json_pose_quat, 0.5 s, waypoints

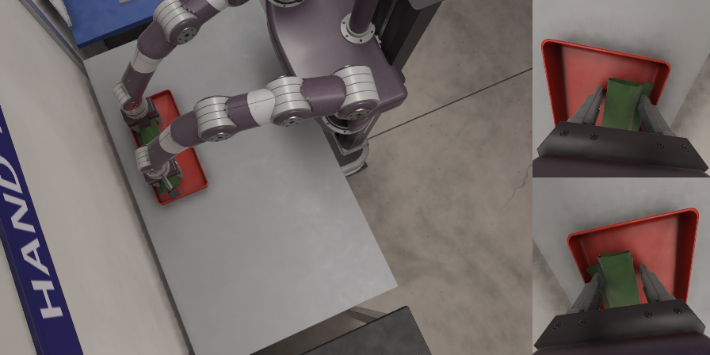R 566 -92 23, 0 0 -100, -100 0 0, 64. L 569 96 22, -1 0 -100, 100 -1 -1, 64. Base. Camera 402 517 1462, -7 -21 -98, -92 39 -1
{"right": {"position": [0.566, -0.092, 0.023], "rotation": [0.000, -0.705, 0.709, -0.001], "gripper": 0.064}, "left": {"position": [0.569, 0.096, 0.022], "rotation": [0.002, -0.709, -0.705, 0.003], "gripper": 0.064}, "base": [0.000, 0.000, 0.000]}

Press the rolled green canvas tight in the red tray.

{"right": {"position": [0.564, -0.093, 0.024], "rotation": [0.001, -0.705, 0.709, -0.003]}, "left": {"position": [0.567, 0.096, 0.023]}}
